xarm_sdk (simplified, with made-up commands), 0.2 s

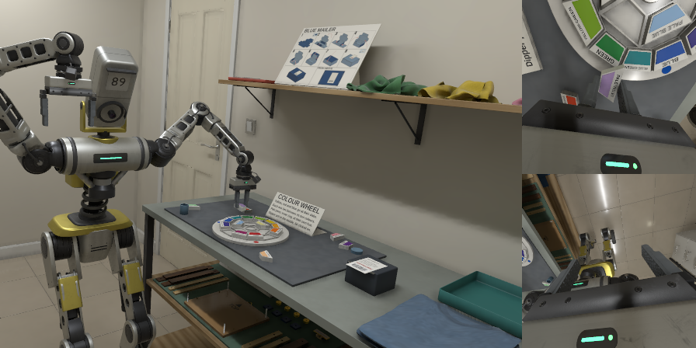R 283 -190 450, 0 0 -100, 0 -100 0, 110. L 143 571 82, 0 1 -100, -17 -99 -1, 32. Base. Camera 1523 -562 598, -73 65 -20, 65 76 9
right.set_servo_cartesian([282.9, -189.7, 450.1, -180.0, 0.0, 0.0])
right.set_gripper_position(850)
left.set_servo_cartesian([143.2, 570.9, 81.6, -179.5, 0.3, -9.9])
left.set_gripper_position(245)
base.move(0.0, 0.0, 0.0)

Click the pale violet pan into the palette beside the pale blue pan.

right.set_servo_cartesian([283.0, -189.6, 450.1, -179.9, 0.0, 0.0])
left.set_servo_cartesian([193.0, 532.5, 81.7, -179.9, 0.0, -6.8])
left.set_gripper_position(169)
base.move(-0.1, 0.0, 0.0)
